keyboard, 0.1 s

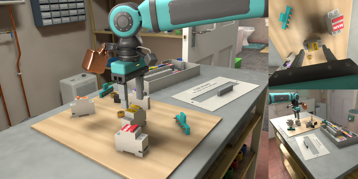R -20 274 642, 0 100 1, -60 1 -80, 61. Base. Camera 377, -2 35 94, 100 6 0

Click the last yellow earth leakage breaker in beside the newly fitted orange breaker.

-
